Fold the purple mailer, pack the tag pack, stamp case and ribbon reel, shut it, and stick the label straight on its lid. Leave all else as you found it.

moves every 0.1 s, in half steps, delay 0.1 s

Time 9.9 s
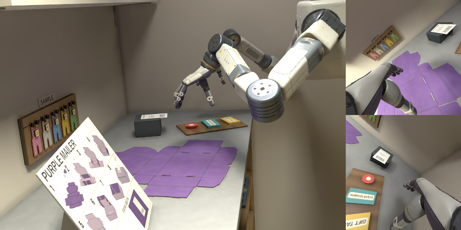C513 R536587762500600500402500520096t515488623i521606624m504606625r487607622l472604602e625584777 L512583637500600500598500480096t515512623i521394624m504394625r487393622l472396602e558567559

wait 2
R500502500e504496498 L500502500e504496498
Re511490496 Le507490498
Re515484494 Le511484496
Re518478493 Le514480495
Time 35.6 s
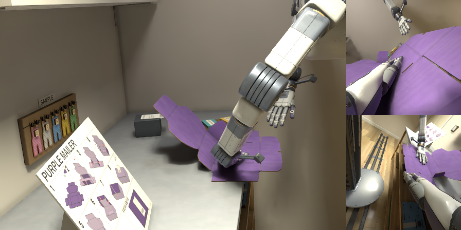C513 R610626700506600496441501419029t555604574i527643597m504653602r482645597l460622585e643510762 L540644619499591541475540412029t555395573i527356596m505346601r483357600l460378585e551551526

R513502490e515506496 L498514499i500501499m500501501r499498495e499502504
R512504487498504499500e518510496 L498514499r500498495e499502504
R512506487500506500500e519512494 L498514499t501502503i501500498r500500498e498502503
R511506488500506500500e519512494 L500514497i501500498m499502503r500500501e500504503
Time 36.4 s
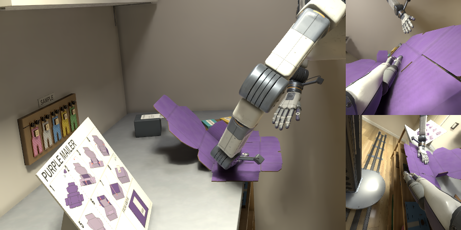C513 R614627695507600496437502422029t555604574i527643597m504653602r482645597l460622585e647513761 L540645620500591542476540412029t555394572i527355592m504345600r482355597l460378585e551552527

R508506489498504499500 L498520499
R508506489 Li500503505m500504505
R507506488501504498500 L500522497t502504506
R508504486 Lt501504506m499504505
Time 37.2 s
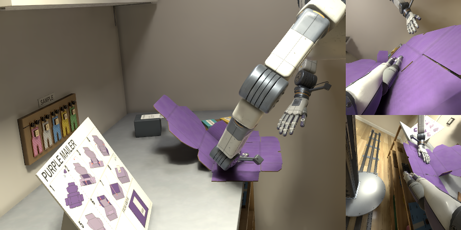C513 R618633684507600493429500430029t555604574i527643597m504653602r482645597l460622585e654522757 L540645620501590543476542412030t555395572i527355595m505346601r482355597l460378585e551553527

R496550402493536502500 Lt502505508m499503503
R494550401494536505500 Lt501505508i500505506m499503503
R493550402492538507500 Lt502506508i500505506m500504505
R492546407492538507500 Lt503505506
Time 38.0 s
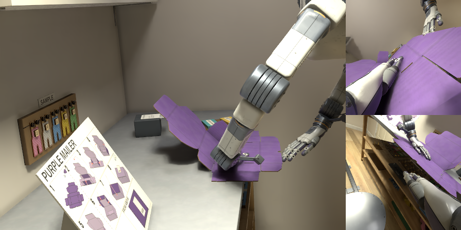C513 R614651646493598483405489470029t555604574i527643597m504653602r482645597l460622585e686556712 L540645620501590543476542412029t555395574i526356597m503347603r482355598l460378585e551553527

R430498450 Lt504506506i501507507
R461496476 Lt504506507i501506506m501503503
Li501504504
Lt502507508m500503503
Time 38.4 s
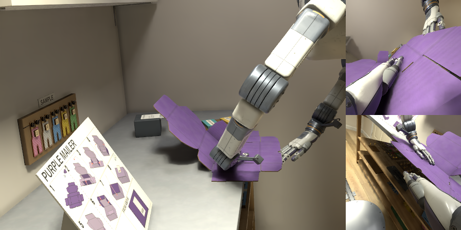C513 R604651637493598483405488472029t555604574i527643597m504653602r482645597l460622585e680566705 L540645620502590543476542412029t556396574i527356597m505347602r482355598l460378585e551553527

Lt504507508i500505505
R499496502 Lt504507508
R504474498500502500500 Lt503507508
R511452496503500500500
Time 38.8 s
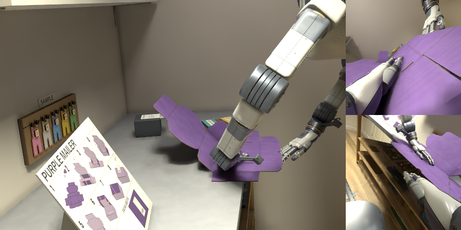C513 R604650637492598483405488472029t555604574i527643597m504653602r482645597l460622585e680566705 L540645620502590543477542412029t556396574i527356596m505347602r482355598l460378585e551553527

R510436497506498499500 Li499505506m499503503
R502434501507496500500 Lt506508508
R488434506509494502500m500499501
R477436510509494502500r500502498l500500501 Lm499503504
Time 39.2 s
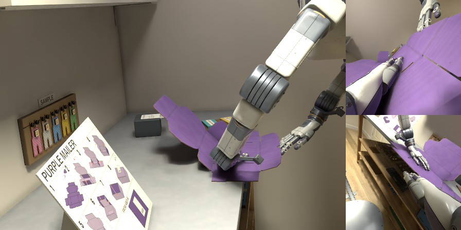C513 R606639637493599486405489471029t555604574i527643597m504653602r482643600l460622585e683562708 L540645620502590543477542412030t556396574i527356597m505347602r482355598l460378585e551553527

R465440514512492501500m500501500r500503497l500501499e470506533 Lt505508508m499502503
R455448514512492501500r500504496e461516528 Lm499503503
R445456516512492501500l500500499e453524522
R437466518510494500500m500501499r499505494l499502497e449528514 Lt506508508m499502503
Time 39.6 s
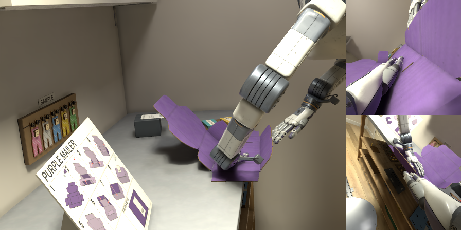C513 R600628640494600493406492465029t555604574i527643597m504653603r483642602l461621587e678563714 L540645620502590543477542412030t556397574i527356597m505347602r482355598l460378585e551553527

R430476517508496499500m500502497r498508490l500501499e442534511 Lt501506508m499503503
R425488516508498496500l500501499e436536505 Lt506508507i499505505m499502503
R426508515505498494500m500502496r497507491e438536499 Lt505507507m500502502
R435520514503500492500m500502498r496504494e444530495 Lm500502502
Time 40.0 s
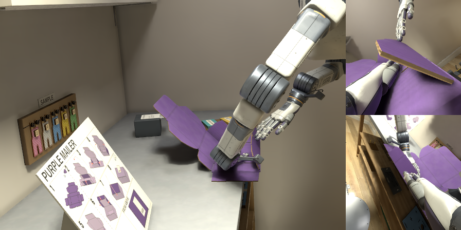C513 R588624643497600499407497462029t555604574i527643597m504652604r485645598l460623585e667569717 L540645620502590543477542412030t556397574i527357597m504347603r482355598l460378585e551553527

R457520508m500502497r496503496e465520496 Lt498504508m500503503
R485508504m499502498r498500500 Lt496504508i499505505m500501501
R516496499502502501500m496502498r501498503 Lt495503508i499505505
R536486495500502503500m495502498 Lt498504508
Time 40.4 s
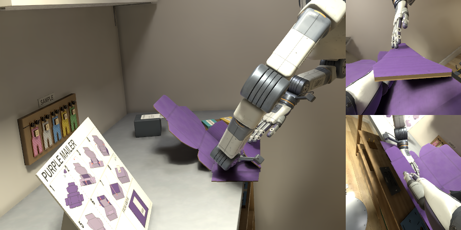C513 R583626644497600499408497462029t555604574i527643597m508653602r481648593l460623585e660572716 L540645620502590544476543413029t554396574i526357597m503348604r482355598l460378585e551553527

R556490489496502505500m496500499r501497504 Lt498504508m502501500
R561502488495502506500m499501498r500496504 Lt495504507m502501500
R551512488495502504500m501500500r500497504 Lt495503507m503501499
R537514490494502501500m501499501r500498502 Lt494503507i501505505
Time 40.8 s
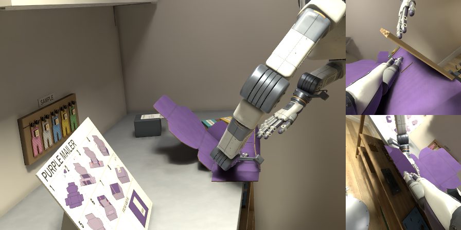C513 R594624642493600497408492463030t555604574i527643597m503655600r483644598l460623585e670567716 L540645620502590544476543413029t554396574i526357597m503347603r482355598l460378585e551553527

R524516491493504500500 Lm503500498
R523516500494500498500 Lt494503508m502501499
R522516524496486502500r499501499 Lt494503508i502506507m501499497
R521514556501470506500r499502498 Lm500498497
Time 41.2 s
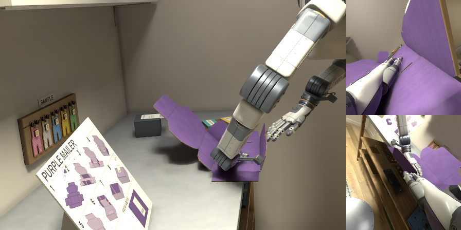C513 R600627640493599493407491464029t555604574i527643597m504653602r483643599l460623585e676563715 L541645620502590543476542413028t553395574i525356596m506347601r482355598l460378585e551553527

R517516578502462507500 Lt497505508m499499500
R512514587502460507500 Li503506506m498498501
R508516589501460508500 Lm499500502
R504516588500460510500 Lt494503508m499502503
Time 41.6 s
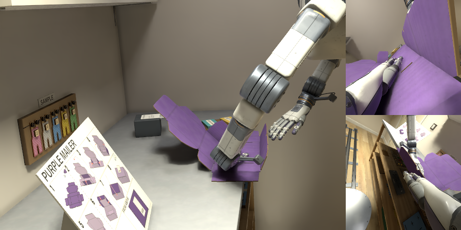C513 R603630655489599492420486441029t555604574i527643597m504653602r482645597l460623585e670552734 L540645620502590543476542413030t554395574i526356596m505344599r482355598l460378585e551553527

R496516589500460510500 Lt494503508
R490514590500460507500 Lt493503508i503506507m500501501
R486514595498460506500 Lt495504508
R488516603496460502500
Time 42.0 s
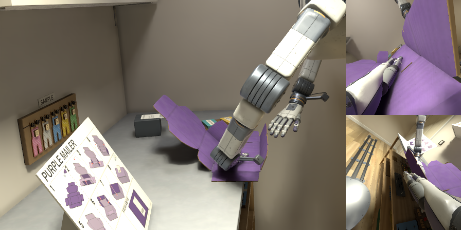C513 R603632673485598488441482422029t555604574i527643597m504653602r482645597l460623585e659539749 L540645620502590543476542413029t553395574i526356596m504346601r482355598l460378585e551553527

R493518610490462497500e448450536
R496516605489468494500e463466522 Lt494504509i503506506m500501501
R502512567492480494500 Lt495505509
R499504524 Lt494504509
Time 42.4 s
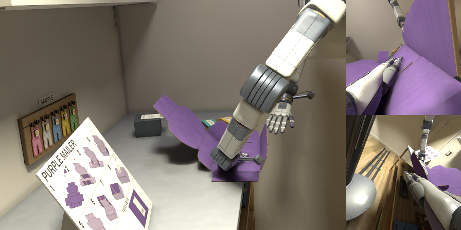C513 R602635693489597480461477411029t555604574i527643597m504653602r482645597l460623585e649529757 L540645620502590543476542413029t553395574i526356597m504346601r482355598l460378585e551553527

Li503507507
Lt495504509
Lm500501501
R479502504
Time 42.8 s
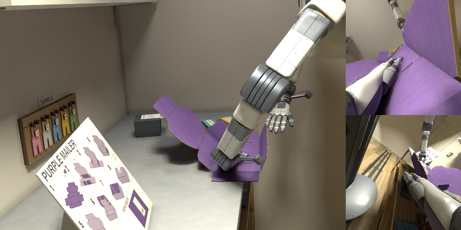C513 R602635694490597479462477410029t555604574i527643597m504653602r482645597l460623585e648528757 L540645620502590543476543413029t553395574i526357597m504347602r482355598l460378585e551553527

R452502511500498500500 Lt496505508m500500501
R427500518500494500500 Li504506506
R420500520498488499500 Lt497505508m500501500
R420500517501486498500 Lt494504509m500501500
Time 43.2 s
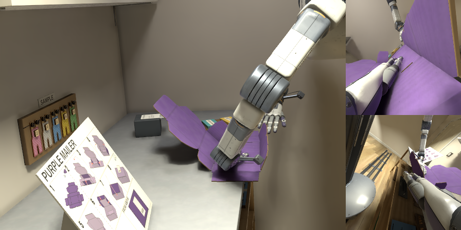C513 R593635696491597478465477409029t555604574i527643597m504653602r483645597l460623585e645530757 L540645620502590543476543413029t554396574i527357597m504346602r482355598l460378585e551553527

R420502507501484498500r499500500 Lm500499499
R420500493500484500500 Lt493503509m500500501
R421500478500482500500 Lt494504508m500501501
R432498464500478500500 Lt495505508i503506506m500501500
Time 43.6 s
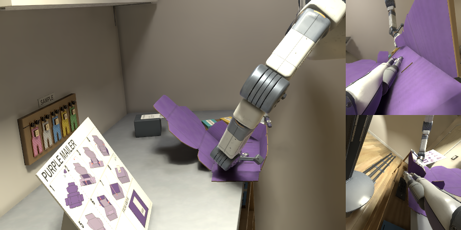C513 R578635696493597477476476406029t555604574i527643597m504653602r483645598l460623585e636536756 L541645620502590543477543413029t554395574i527357597m504346602r482355598l460378585e551553527

R439496452500474500500 Lt495505509m500499499
R454496445500470497500 Lt495504508m499500500
R463498442500466497500 Lm500501501
R474504445501464498500 Lt494504508
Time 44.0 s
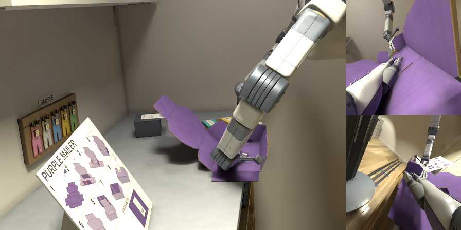C513 R567635687498597476494476403029t555604574i527643597m504652603r482645597l460623585e624544753 L540645620502590543476542413029t552395574i527356596m504346601r482355598l460378585e551553527

R481514448500464500500m500501499 Li502506507
R487516460500472500500
hold
R500498507501504498500i501501499 Li502506506
